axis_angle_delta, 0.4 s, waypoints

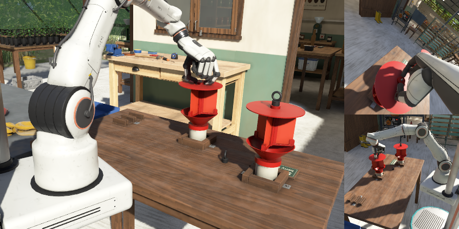R 691 200 1109, 4 0 -100, 42 -91 1, 12, tips 23 41 155, 25 86 157, 9 64 89, -14 61 80, -31 60 72. Base. Camera -193 -709 1392, 60 74 -31, 78 -62 4

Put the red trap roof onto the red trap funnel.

position: 0.0 -0.1 0.0; rotation: -0.12 0.14 0.98 0.5; gripper: 2.1; thumb: 0.0 -0.8 0.1; index: -0.1 0.9 0.0; middle: 0.0 0.0 0.3; ring: 0.0 -0.1 0.2; little: 0.1 0.0 0.1
base: 0.0 0.0 0.0
